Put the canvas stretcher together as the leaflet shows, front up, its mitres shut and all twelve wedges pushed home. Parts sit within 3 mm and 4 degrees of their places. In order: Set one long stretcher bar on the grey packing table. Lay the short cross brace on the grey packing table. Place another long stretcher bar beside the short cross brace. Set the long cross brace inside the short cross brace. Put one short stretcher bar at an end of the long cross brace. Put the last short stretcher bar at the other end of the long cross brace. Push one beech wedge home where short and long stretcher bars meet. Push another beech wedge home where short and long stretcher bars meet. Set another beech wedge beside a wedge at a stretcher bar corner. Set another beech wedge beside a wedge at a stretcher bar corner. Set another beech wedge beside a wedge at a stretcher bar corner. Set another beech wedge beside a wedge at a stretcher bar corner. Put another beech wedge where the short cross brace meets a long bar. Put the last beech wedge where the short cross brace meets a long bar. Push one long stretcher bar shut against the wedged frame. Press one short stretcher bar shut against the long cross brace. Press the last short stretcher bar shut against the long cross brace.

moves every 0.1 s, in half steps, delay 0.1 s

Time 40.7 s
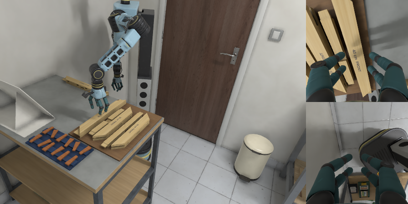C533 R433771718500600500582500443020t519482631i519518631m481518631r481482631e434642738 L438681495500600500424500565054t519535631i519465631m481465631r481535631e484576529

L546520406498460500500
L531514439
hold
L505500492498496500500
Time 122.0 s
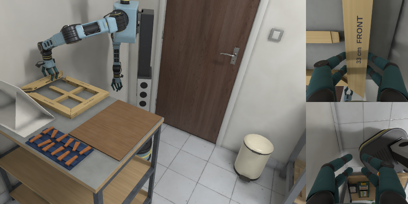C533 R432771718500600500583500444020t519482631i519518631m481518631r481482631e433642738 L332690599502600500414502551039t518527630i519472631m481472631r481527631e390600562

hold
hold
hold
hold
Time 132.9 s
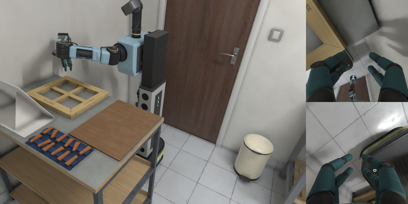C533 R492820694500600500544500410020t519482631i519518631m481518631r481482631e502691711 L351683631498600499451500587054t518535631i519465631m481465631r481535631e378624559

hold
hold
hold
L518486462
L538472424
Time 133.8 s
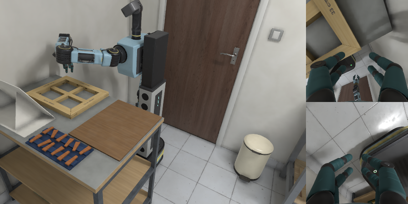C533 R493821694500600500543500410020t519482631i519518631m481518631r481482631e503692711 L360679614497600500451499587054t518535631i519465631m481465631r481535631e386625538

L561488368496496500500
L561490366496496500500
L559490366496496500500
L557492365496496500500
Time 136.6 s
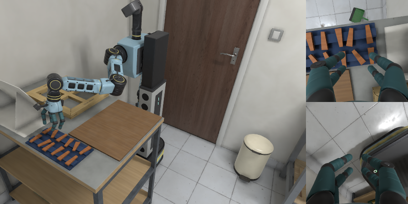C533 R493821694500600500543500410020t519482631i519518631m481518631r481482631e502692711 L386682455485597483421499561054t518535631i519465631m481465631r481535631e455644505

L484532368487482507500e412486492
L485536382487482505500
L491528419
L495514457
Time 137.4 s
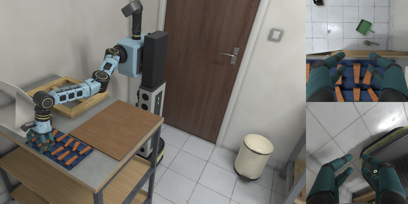C533 R493821694500600500543500410020t519482631i519518631m481518631r481482631e502692711 L383688430485595474414500551054t518535631i519465631m481465631r481535631e438642505

L500506500498500502500t500488500i500512500m500512500r500488500
L500510500496500502500
L500510500t500488500i500512500m500512500r500488500
Lt500496500i500507499m500507499r500493499
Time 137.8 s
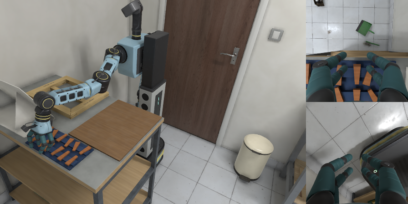C533 R492821694500600500543500410020t519482631i519518631m481518631r481482631e502692711 L383689430484595473414500551039t518527631i519472631m481472631r481528631e439642505

L500500502t500487496i500521493m500521493r500478493
Lt500496499i500507498m500508498r500492498
Lt500488496i500518494m500518494r500481493
L502500502t500506502i500491503m500491503r500509503
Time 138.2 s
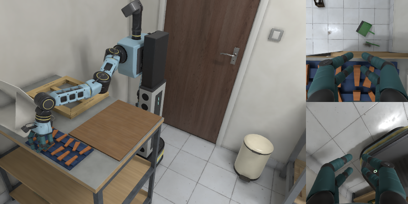C533 R493821694500600500543500410020t519482631i519518631m481518631r481482631e502692711 L383690430484595472414500551013t518516629i519487628m481487628r481512628e439643505

L502506502
L502514500i500488504
L500520500
L500520500
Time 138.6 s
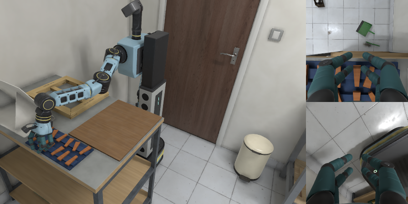C533 R493821694500600500543500410020t519482631i519518631m481518631r481482631e502692711 L383692430484595472414500551025t518521630i519480630m481480630r481520631e439643505

L500514502
hold
L502502502
hold
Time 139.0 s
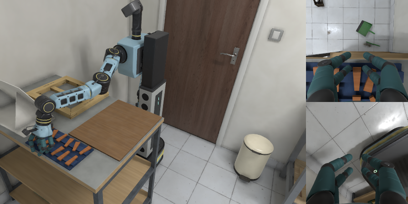C533 R492821694500600500543500410020t519482631i519518631m481518631r481482631e502692711 L383694430484595472414500551027t518522631i519479631m481478631r481521631e439644505

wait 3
L502498502
L502498504
hold
L502498504
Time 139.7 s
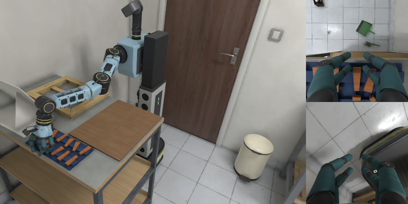C533 R492821694500600500543500410020t519482631i519518631m481518631r481482631e502692711 L383694430484595472414500551027t518522631i519479631m481478631r481521631e439644505

hold
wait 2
Lm500510500r500489500
hold
Lm500511499r500489499
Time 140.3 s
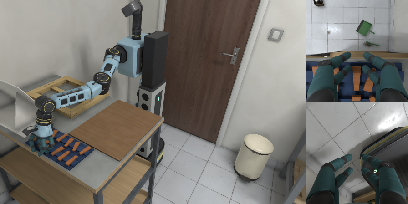C533 R492821694500600500543500410020t519482631i519518631m481518631r481482631e502692711 L383694430484595472414500551027t518522631i519479631m481482631r481517632e440644505

Lm500512498r500487497
Lm500513497r500486496
hold
hold
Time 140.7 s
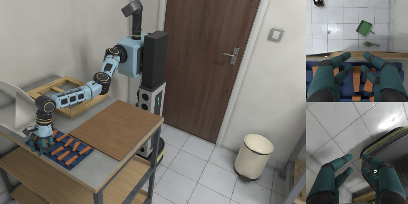C533 R493821694500600500543500410020t519482631i519518631m481518631r481482631e502692711 L383694430484595472414500551027t518522631i519479631m481483633r481516633e440644505

Lm500513496
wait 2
L502482502
L501468508
L508458541e548502499
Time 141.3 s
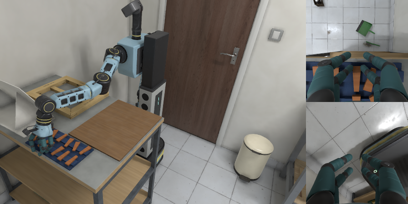C533 R492821694500600500543500410020t519482631i519518631m481518631r481482631e502692711 L383694430484595472414500551027t518522631i519479631m481483633r481516633e440644505

L515456580500498502500e586514503
L522464613500494502500e606522510
L524474629500490500500e599522515
L521484637502486500500e583520517
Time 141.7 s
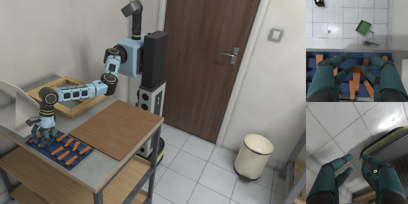C533 R493821694500600500543500410020t519482631i519518631m481518631r481482631e502692711 L385687442484594471413500549027t518522631i519479631m481483633r481516633e455646506

L517490639502484498500e567516517
L513492638504478500500e551512516
L509492640502474500500e535514514
L503492639502468500500e515510508
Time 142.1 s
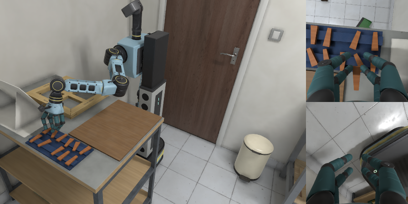C533 R492821694500600500543500410020t519482631i519518631m481518631r481482631e502692711 L387685464486594469408500540027t518522631i519479631m481483633r481516633e465648509

L495492638502464500500e502490498
L487492637502458500500e481464488
L479492637502454498500e462434478
L471494636502448498500e437416473
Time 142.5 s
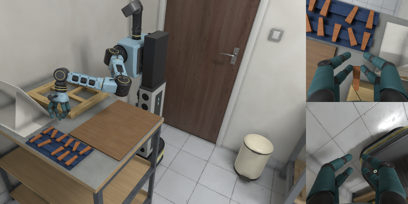C533 R493821694500600500543500410020t519482631i519518631m481518631r481482631e502692711 L386684484491594467403499524027t518522631i519479631m481483633r481516633e466647508

L463496635500442498500e409414472
L453500632500436498500e383418481
L446502629500432500500e362428493
L438504624500428500500e350442506
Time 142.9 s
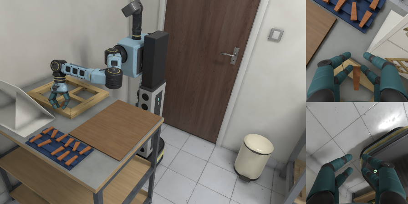C533 R492821694500600500543500410020t519482631i519518631m481518631r481482631e502692711 L380682508504594465401500488027t518522631i519479631m481483633r481516633e448630504

L432504623500424498500e343472519
L427506619500422498500
L423506616500420498500
L422506608498418498500
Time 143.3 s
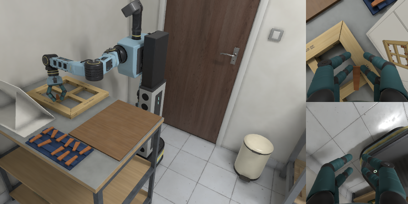C533 R492821694500600500543500410020t519482631i519518631m481518631r481482631e502692711 L369683527519593469415500448027t518522631i519479631m481483633r481516633e422628508

L420506604498416498500
L421506598498414498500
L424512592498416498500
L435528577498426500500
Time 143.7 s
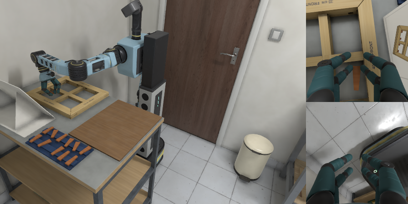C533 R492821694500600500543500410020t519482631i519518631m481518631r481482631e502692711 L355684544533592481449501414027t518522631i519479631m481483633r481516633e402635519

L449546559498442500500
L470554535500462502500
L486550517
L495534506
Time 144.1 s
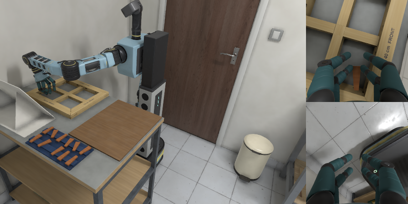C533 R492821694500600500543500410020t519482631i519518631m481518631r481482631e502692711 L347691554539592492478500402027t518522631i519479631m481483633r481516633e395638525

Le496496502
hold
hold
hold
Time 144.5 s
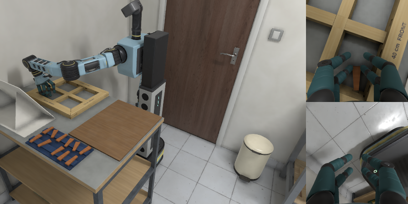C533 R492821694500600500543500410020t519482631i519518631m481518631r481482631e502692711 L346695554538592492480500402027t518522631i519479631m481483633r481516633e395638526

hold
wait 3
L504498498
hold
hold
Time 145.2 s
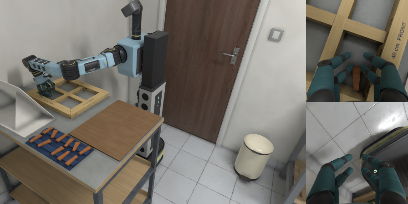C533 R492821694500600500543500410020t519482631i519518631m481518631r481482631e502692711 L346695554538592492480500402027t518522631i519479631m481483633r481516633e395638525

hold
hold
L504502502
L504502502500498500500
L504502502
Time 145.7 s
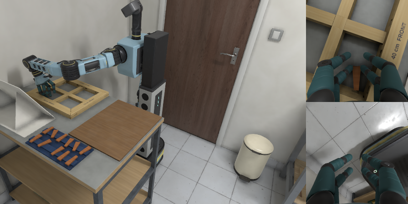C533 R492821694500600500543500410020t519482631i519518631m481518631r481482631e502692711 L347695554538592493480500402027t518522631i519479631m481483633r481516633e395638525

hold
L498500504
L491498505
L487498509
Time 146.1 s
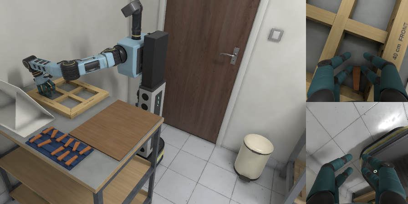C533 R492821694500600500543500410020t519482631i519518631m481518631r481482631e502692711 L346695554538592493480501402027t518522631i519479631m481483633r481516633e394638526

L487498509
hold
L498498504
hold
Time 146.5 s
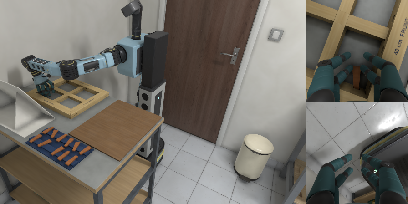C533 R492821694500600500543500410020t519482631i519518631m481518631r481482631e502692711 L344695555538592493480501402027t518522631i519479631m481483633r481516633e393639528

hold
L494498503
L487498505
L487498505
hold
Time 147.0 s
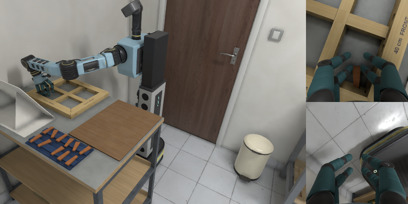C533 R492821694500600500543500410020t519482631i519518631m481518631r481482631e502692711 L343695556538592493480501402027t518522631i519479631m481483633r481516633e392639529

hold
hold
Lm500493500r500504500
Lm500489500r500507500
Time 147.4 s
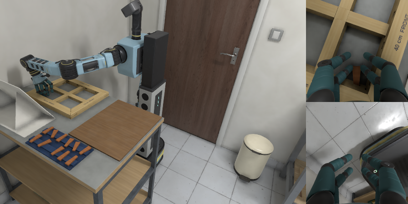C533 R492821694500600500543500410020t519482631i519518631m481518631r481482631e502692711 L342695556538592493480500402027t518522631i519479631m481482633r481516633e391639529

Lm500490499r500509500
Lm500489499r500509500
Lm500497500r500507500
Lm500500501r500502500
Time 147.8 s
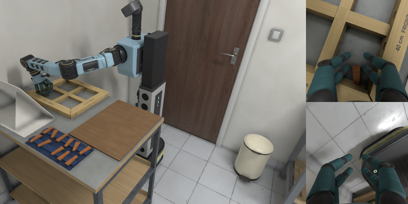C533 R492821694500600500543500410020t519482631i519518631m481518631r481482631e502692711 L342695556538592493480500402027t518522631i519479631m481471632r481524633e391639529

Lm500503501r500496501
Lr500492500
hold
Lm500501499r500495500
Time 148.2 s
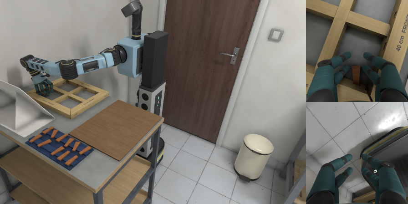C533 R492821694500600500543500410020t519482631i519518631m481518631r481482631e502692711 L342695556538592493480500402027t518522631i519479631m481473633r481520633e391639529

Lm500500498
hold
Lr500499500
hold
L506500499
L515500496
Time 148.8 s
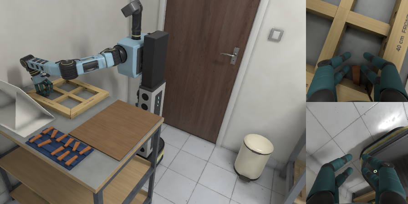C533 R492821694500600500543500410020t519482631i519518631m481518631r481482631e502692711 L342695556538592493480500402027t518522631i519479631m481474631r481516633e391639529

L521500494500504500500
L525500497502514502500
L524502501504522504500
L521502506506530505500
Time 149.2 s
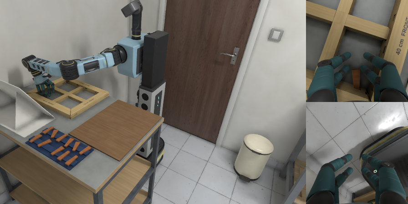C533 R492821694500600500543500410020t519482631i519518631m481518631r481482631e502692711 L345696555536593491475501403027t518522631i519479631m481473631r481516633e394638526

L519502510508536505500
L514502516508538505500
L508502517508534505500
L501502512506528505500
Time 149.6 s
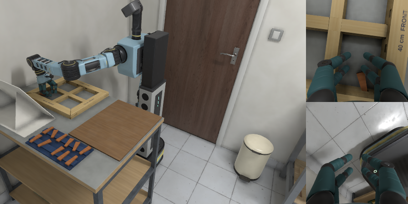C533 R492821694500600500543500410020t519482631i519518631m481518631r481482631e502692711 L347696557532594488458503409027t518522631i519479631m481473631r481517633e395638525

L496500504506518503500
L490500497
L487498491502504500500
L485498490
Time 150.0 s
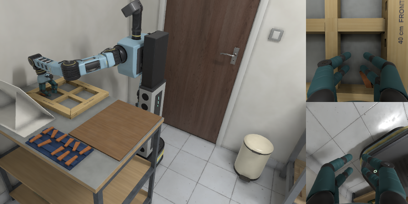C533 R492821694500600500543500410020t519482631i519518631m481518631r481482631e502692711 L346696557529595487449504414027t518522631i519479631m481473631r481515632e395638525

L485496490
L485496492
L487496495
L486498496
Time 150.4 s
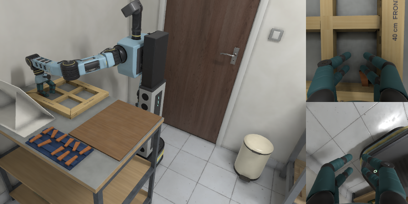C533 R492821694500600500543500410020t519482631i519518631m481518631r481482631e502692711 L343696556529595487449504414027t518522631i519479631m481473631r481516633e394638526

L486498498
L488498501
L492498503
L496498504
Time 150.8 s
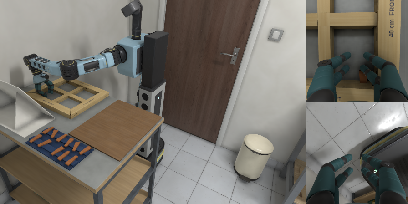C533 R492821694500600500543500410020t519482631i519518631m481518631r481482631e502692711 L341695556529595487449504414027t518522631i519479631m481473631r481516633e393639528

L502498500
L506498497
L509486495
L508462497
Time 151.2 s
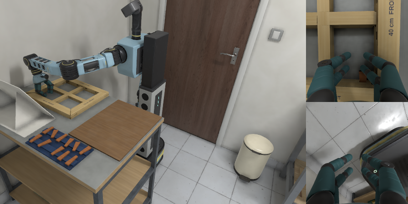C533 R492821694500600500543500410020t519482631i519518631m481518631r481482631e502692711 L341695555529595487449504414027t518522631i519479631m481473631r481516633e393638527

L503446490
L497444474
L494458467
hold
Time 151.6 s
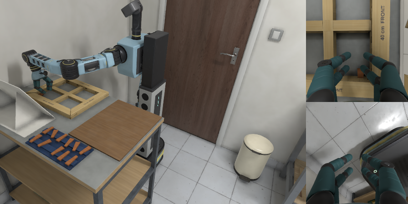C533 R492821694500600500543500410020t519482631i519518631m481518631r481482631e502692711 L341687552529595488449504414027t518522631i519479631m481473631r481516633e394637526

L499488488
hold
hold
hold
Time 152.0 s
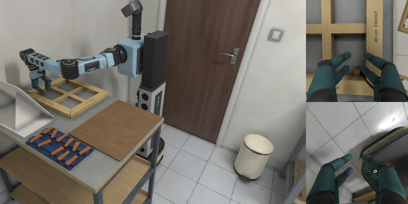C533 R492821694500600500543500410020t519482631i519518631m481518631r481482631e502692711 L340686551529595487449504414027t518522631i519479631m481473631r481516633e394637526

L506504515500502500500
L509512525
L509526525
L508538517
L505544509
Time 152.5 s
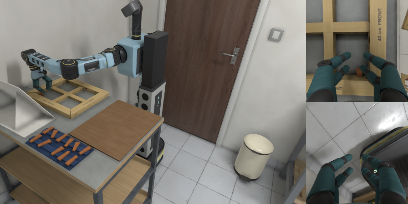C533 R492821694500600500543500410020t519482631i519518631m481518631r481482631e502692711 L341688553529595487448504415027t518522631i519479631m481473631r481516633e394637526

L504542504
L500532504
L495520506
L491508507
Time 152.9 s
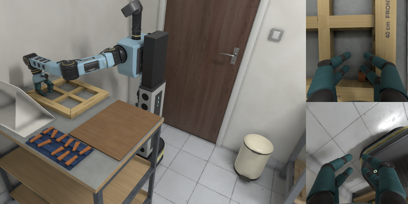C533 R492821694500600500543500410020t519482631i519518631m481518631r481482631e502692711 L341695555529595487448504415027t518522631i519479631m481473631r481516633e393639527

L491500507
hold
hold
L504498500
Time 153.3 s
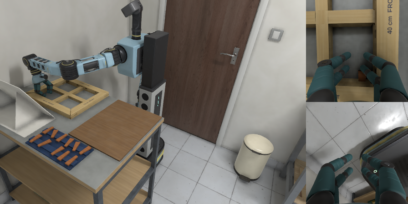C533 R492821694500600500543500410020t519482631i519518631m481518631r481482631e502692711 L340696555529595487448504415027t518522631i519479631m481473631r481516633e392639528

L508494497
L510474497
L507454495
L500444482
